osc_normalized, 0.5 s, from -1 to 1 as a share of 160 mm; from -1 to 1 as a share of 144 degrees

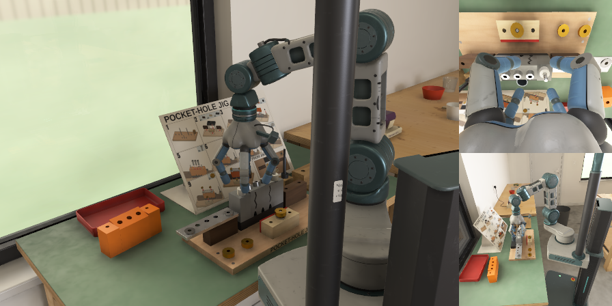R 409 120 131, -1 1 -100, 38 93 0, 80, tips 0 -50 157, 49 0 157, 0 49 157, -49 0 157. Base. Camera -545 454 609, 89 -27 -37, -31 -95 -4

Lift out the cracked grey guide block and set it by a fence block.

[0.080, -0.195, 0.003, 0.000, 0.000, 0.000, -0.01, 0.000, 0.000, 0.000, 0.000, 0.000, 0.000, 0.000, 0.000, 0.000, 0.000, 0.000, 0.000, 0.000, 0.000, 0.000]
